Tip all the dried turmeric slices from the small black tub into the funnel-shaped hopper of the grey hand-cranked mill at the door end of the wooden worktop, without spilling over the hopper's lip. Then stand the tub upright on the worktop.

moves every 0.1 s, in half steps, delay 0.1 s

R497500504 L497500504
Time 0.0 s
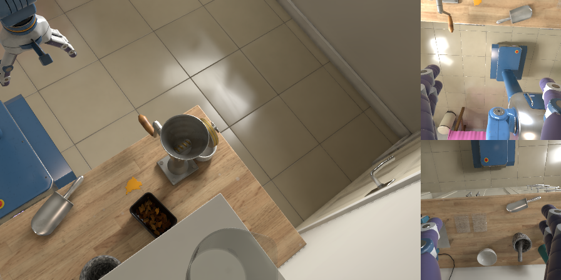C567 R371719321498600504581500559126t500425646i512574647m488574647e312686376 L436705372498600503420500441126t500575645i512426647m488426647e387681430

L502502499
L511520487
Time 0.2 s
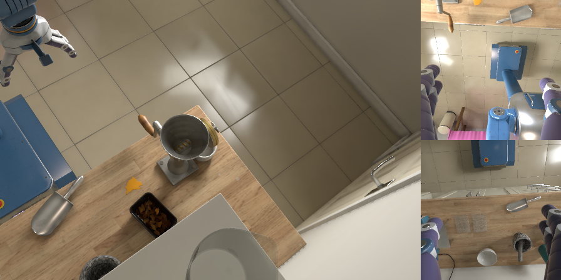C567 R371719321498600503581500559126t500425646i512574647m488574647e312686376 L436704372498600502420500440126t500575645i512426647m488426647e387681430

L525536471499500498500
L539550454500498496500t500499500i500501500m500501500
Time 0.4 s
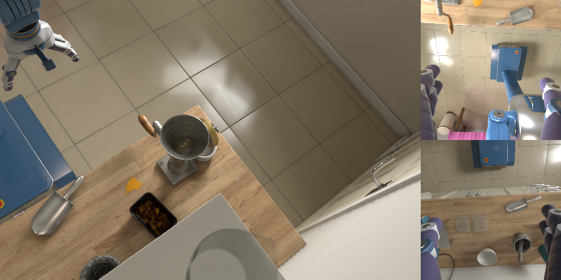C567 R371719321498600503581500559126t500425646i512574647m488574647e312686376 L438707370498600503420500440126t500575645i512426647m488426647e388682429

L546562446500498496500
L546566446
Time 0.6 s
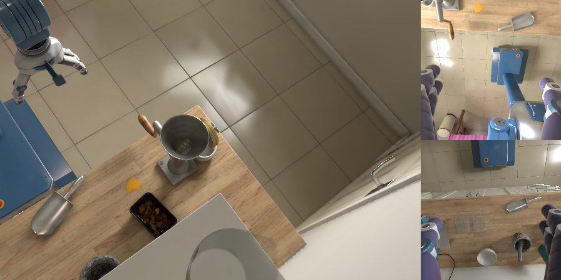C567 R371719321498600503581500559126t500425646i512574647m488574647e312686376 L443712364500600503420502440126t500574646i512427647m488427647e391683425

R496500505 L546568450497498495500
L545570453t500499500i500501500m500501500
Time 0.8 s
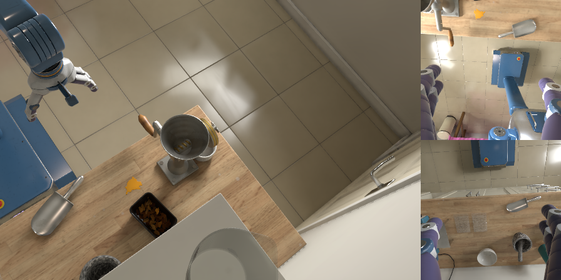C567 R371719321498600504581500559126t500425646i512574647m488574647e312686376 L449720357500600503420502440126t500574646i512427647m488427647e394685420

L544572456494498494500
L543576457494498494500
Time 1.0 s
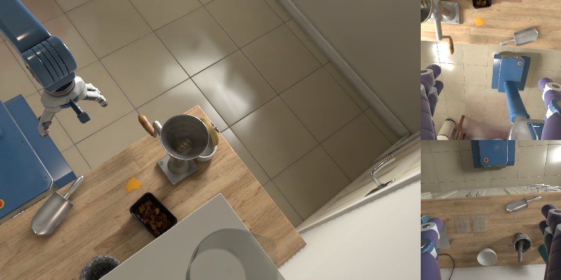C567 R371719321498600503581500559126t500425646i512574647m488574647e312686376 L454727352502600502421503439126t500573646i512428647m488428647e398688416

L542580459494498494500
L540580465494498494500t500499500
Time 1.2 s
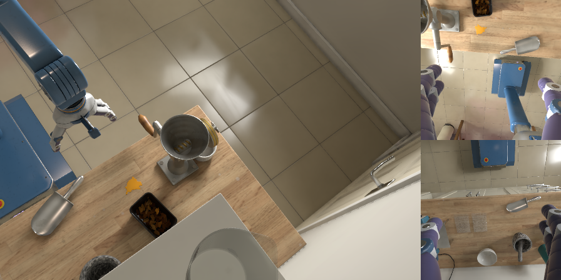C567 R371719321498600503581500559126t500425646i512574647m488574647e312686376 L460736346504600501421503438126t500573646i512428647m488428647e401691412

L537582471494498492500
L534586475491498491500i500501500m500501500
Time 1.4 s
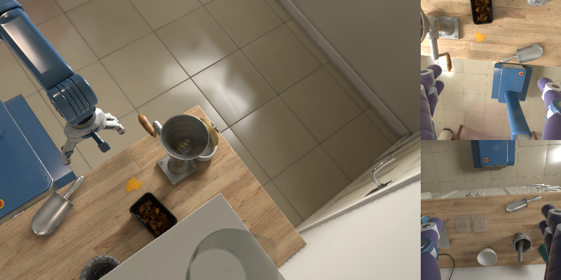C567 R371719321498600504581500559126t500425646i512574647m488574647e312686376 L464745342506600499422504438126t500572646i512428647m488428647e404694409

L532588479491496491500t500498501i500502501m500502501
L530592479489496492500t500494502i500505502m500505502
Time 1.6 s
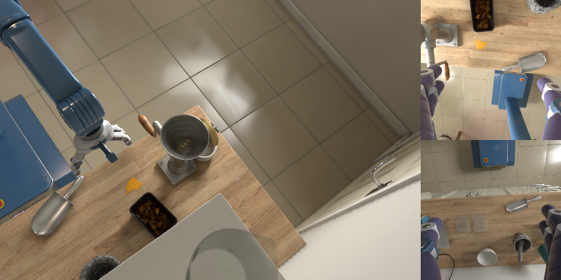C567 R371719321498600503581500559126t500425646i512574647m488574647e312686376 L469754339509600496422504437126t500572646i512429647m488429647e406696407

L531592481489498492500t500498500i500501500m500501500
L530594484489498492500t500496501i500503501m500503501
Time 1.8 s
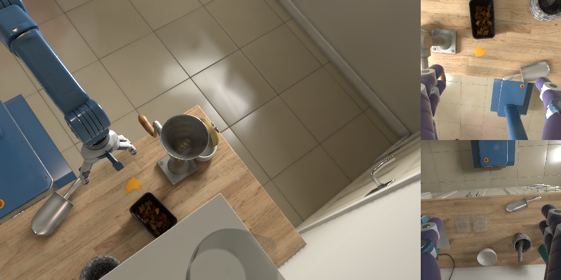C567 R371719321498600503581500559126t500425646i512574647m488574647e312686376 L472764336511599493423504436121t500569647i512431648m488431648e409698406

L528596485489496492500t500501499i500499499m500499499
L526594486488496490500t500496501i500503501m500503501
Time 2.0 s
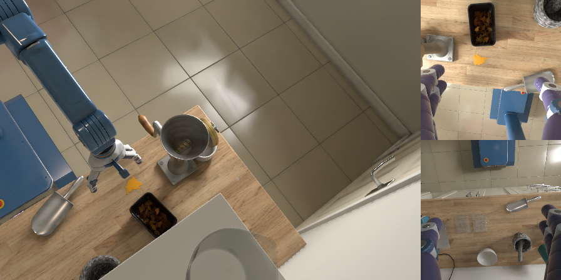C567 R371719321498600504581500559126t500425646i512574647m488574647e312686376 L476775333513599490424503435119t500568647i512432648m488432648e411701405

L527594488486496491500t500501499i500499499m500499499
L527592488486498491500t500496501i500503501m500503501
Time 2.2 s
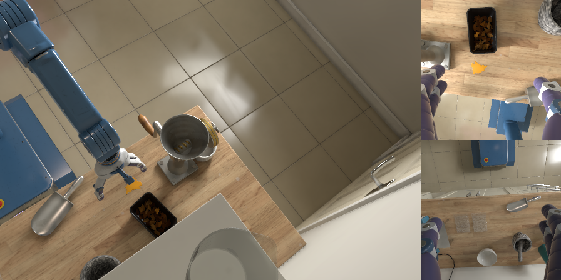C567 R371719321498600503581500559126t500425646i512574647m488574647e312686376 L479785331516598486425503434117t500567647i512432648m488432648e414703403

L530594488486498491500t500501499i500498499m500498499
L530594488488496490500t500496500i500502500m500502500
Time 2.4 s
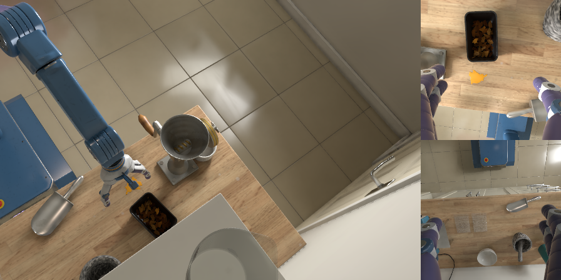C567 R371719321498600503581500559126t500425646i512574647m488574647e312686376 L482795329519596481425502434116t500566647i512433648m488433648e417707402

L531592490488496490500t500501499i500499499m500499499
L531588495486498491500t500496501i500503501m500503501
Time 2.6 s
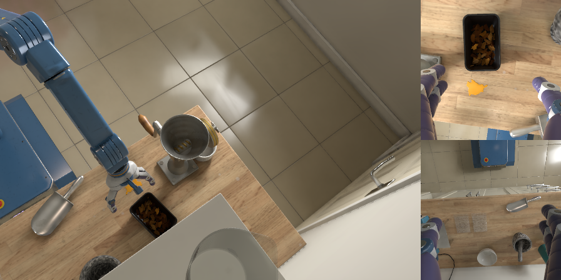C567 R371719321498600503581500559126t500425646i512574647m488574647e312686376 L486806327522595478426502433114t500564647i512433648m488433648e420712399

L527572499486498491500t500504499i500500499m500500499
L520554503491498491500
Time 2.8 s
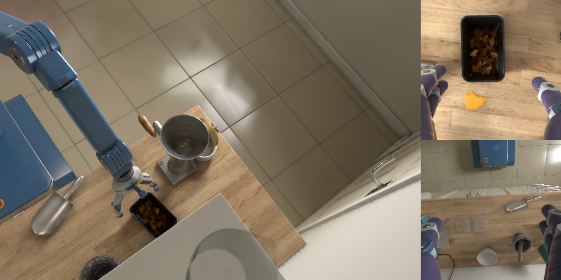C567 R371719321498600504581500559126t500425646i512574647m488574647e312686376 L490815326524593474426500432113t500564647i512434648m488434648e424718397

L512532505494498494500
L503512505
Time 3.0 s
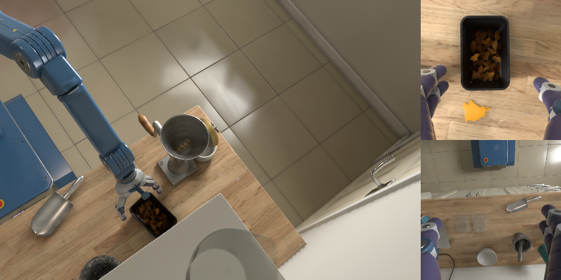C567 R371719321498600503581500559126t500425646i512574647m488574647e312686376 L492821326527592471427500432116t500567646i512434647m488434647e425721397

Li500499500m500499500
hold
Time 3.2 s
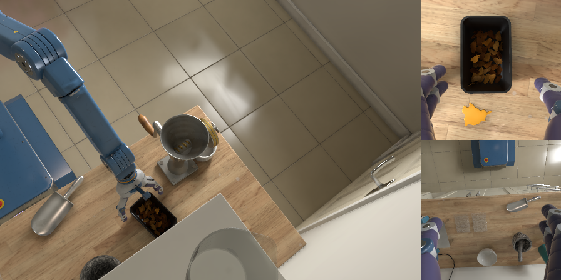C567 R371719321498600503581500559126t500425646i512574647m488574647e312686376 L492821325527592470427500432117t500568646i512434647m488434647e426723396

hold
hold
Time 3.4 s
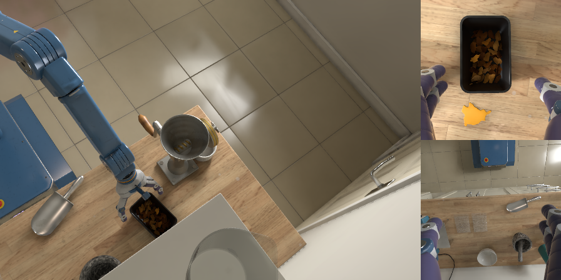C567 R371719321498600503581500559126t500425646i512574647m488574647e312686376 L492821325528591470427500432118t500568646i512433647m488433647e426723396

hold
L498494508
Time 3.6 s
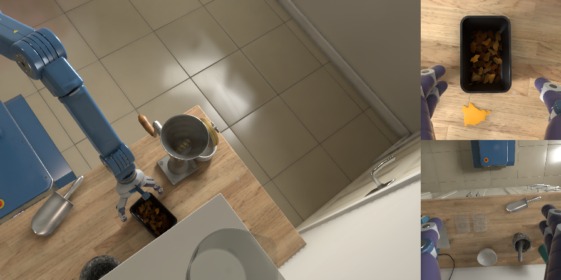C567 R371719321498600503581500559126t500425646i512574647m488574647e312686376 L492821325528591470427500432118t500568646i512433647m488433647e426722396

hold
hold
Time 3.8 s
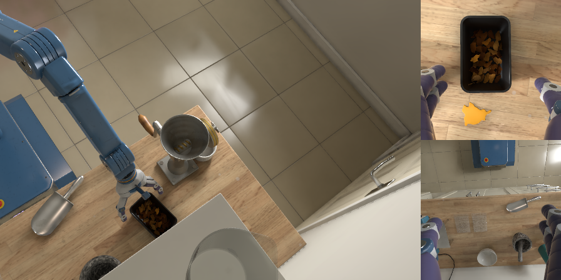C567 R371719321498600504581500559126t500425646i512574647m488574647e312686376 L492821326528591470427500432118t500568646i512433647m488433647e426722397

hold
L506508503500496500500t500498500
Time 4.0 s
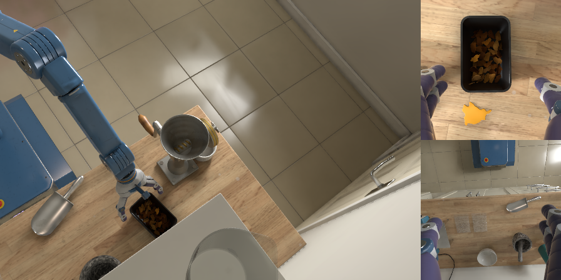C567 R371719321498600503581500559126t500425646i512574647m488574647e312686376 L492821326528591470427500432118t500568646i512433647m488433647e426722397

L516520500500492500500t500495501i500503501m500503501
L520534496500492500500t500496500i500504500m500504500
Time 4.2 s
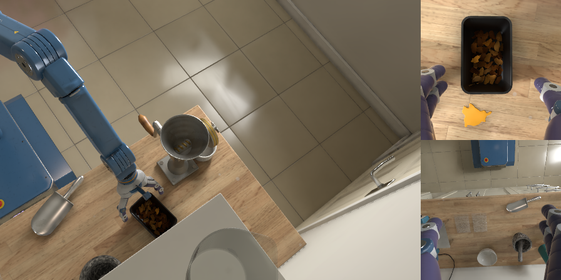C567 R371719321498600503581500559126t500425646i512574647m488574647e312686376 L493822325528592471428500431117t500567646i512433647m488433647e426723396

L520542494499492498500t500498500i500502500m500502500
L512546498t500495501i500504501m500504501
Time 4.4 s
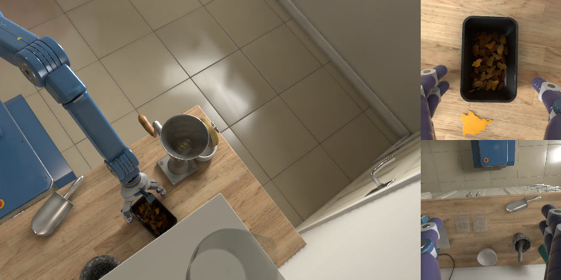C567 R371719321498600503581500559126t500425646i512574647m488574647e312686376 L496827324528592472430500429111t500564646i512436647m488436647e427728394

L504544503502498499500t500498500i500504500m500504500
L498532505t500498499i500503499m500503499
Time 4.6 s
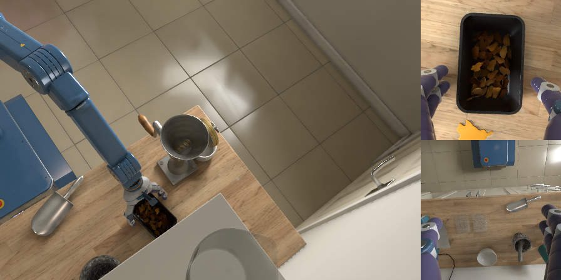C567 R371719321498600504581500559126t500425646i512574647m488574647e312686376 L497832323529592472431500428108t500562646i512437648m488437648e428733392

L497518506t500502499i500498499m500498499
L497508506t500497500i500501500m500501500
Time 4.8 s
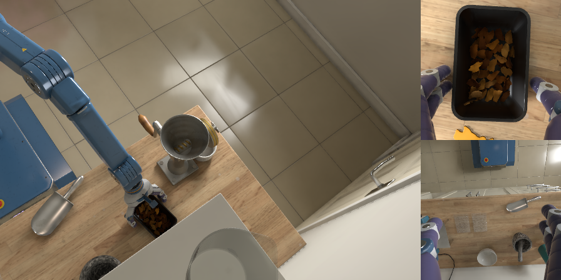C567 R371719321498600503581500559126t500425646i512574647m488574647e312686376 L498835323529592473431500428104t500561646i512440647m488440647e429736391

Lt500501500i500500499m500500499
Lt500496501i500505501m500505501
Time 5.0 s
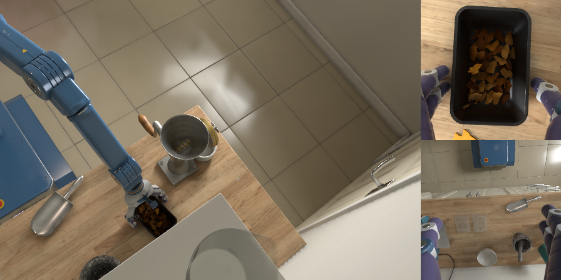C567 R371719321498600503581500559126t500425646i512574647m488574647e312686376 L498836322529592472431500428105t500561646i512439647m488439647e429737390

Lt500496500i500504500m500504500
Li500505500m500505500
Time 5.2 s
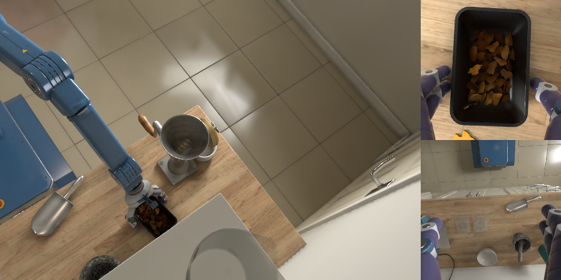C567 R371719321498600503581500559126t500425646i512574647m488574647e312686376 L498836322529591472431500428102t500560646i512441647m488441647e429737390

L491502514
Lt500499500i500504500m500504500
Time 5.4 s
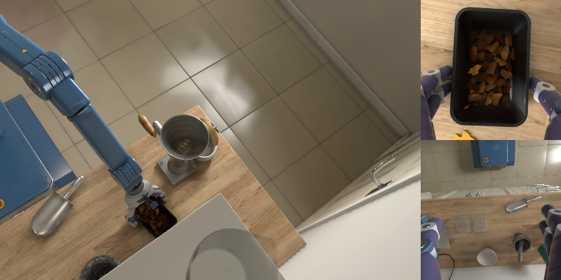C567 R371719321498600503581500559126t500425646i512574647m488574647e312686376 L498836322529591472431500428096t500557646i512444647m488444647e429737390

Lt500499500i500505500m500505500
Lt500498500i500505500m500505500
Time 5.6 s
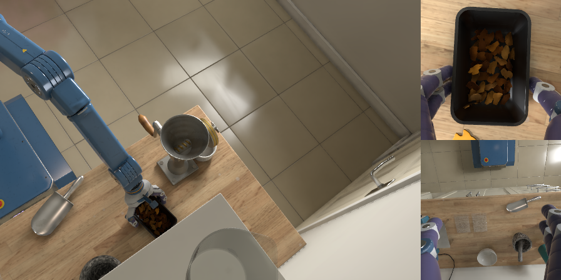C567 R371719321498600503581500559126t500425646i512574647m488574647e312686376 L498836322529591472431500428093t500557646i512446647m488446647e429737390

Lt500497500i500505500m500505500
Lt500496500i500505500m500505500
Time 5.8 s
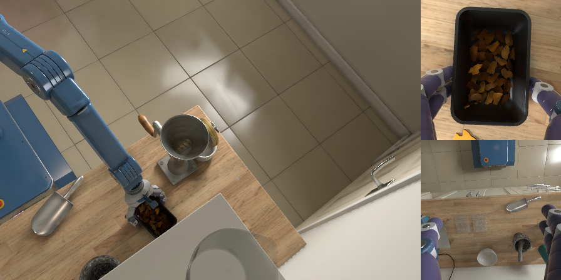C567 R371719321498600503581500559126t500425646i512574647m488574647e312686376 L498836322529591472431500428089t500555646i512449647m488449647e429737390

Lt500496500i500505500m500505500
Lt500496500i500505500m500505500
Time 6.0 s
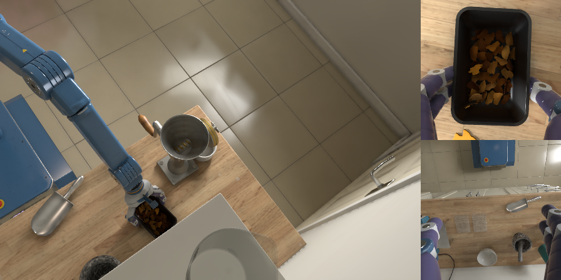C567 R371719321498600504581500559126t500425646i512574647m488574647e312686376 L498836322529591472431500428084t500553646i512452647m488452647e429737390

Lt500496500i500505500m500505500
Lt500501500i500501500m500505500
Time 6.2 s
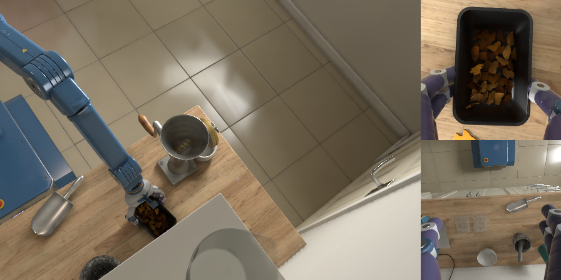C567 R371719321498600503581500559126t500425646i512574647m488574647e312686376 L498836322529591472431500428080t500551646i512454647m488455647e429737390

Li500499500m500505500
Lt500497500i500502500m500501500
